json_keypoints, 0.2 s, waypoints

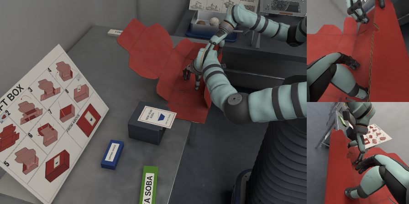R 453 -251 869, 11 20 -97, 59 78 22, 49, tips 13 9 104, 18 71 106, 4 70 105. L 513 -113 814, 1 0 -100, -65 76 -1, 63, tips 13 -2 104, 18 -77 106, 3 -77 105. Base. Camera 384 840 1556, 22 -71 -67, -96 -29 -1
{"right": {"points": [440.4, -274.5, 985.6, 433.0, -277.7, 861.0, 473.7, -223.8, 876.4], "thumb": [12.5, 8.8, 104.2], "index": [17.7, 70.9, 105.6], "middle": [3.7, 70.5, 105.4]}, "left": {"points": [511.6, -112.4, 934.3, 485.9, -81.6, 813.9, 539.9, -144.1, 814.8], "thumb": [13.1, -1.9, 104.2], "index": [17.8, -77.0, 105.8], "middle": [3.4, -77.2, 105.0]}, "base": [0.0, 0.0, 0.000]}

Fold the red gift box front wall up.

{"right": {"points": [446.0, -274.8, 983.5, 443.6, -272.3, 860.4, 475.7, -229.7, 872.9], "thumb": [8.8, 13.3, 103.9], "index": [17.7, 71.1, 105.6], "middle": [3.7, 70.6, 105.5]}, "left": {"points": [511.7, -111.6, 924.1, 484.7, -79.6, 804.2, 538.9, -142.8, 804.0], "thumb": [13.0, -2.1, 104.4], "index": [17.2, -76.4, 105.9], "middle": [5.6, -76.4, 106.4]}, "base": [-0.2, 0.0, 0.000]}
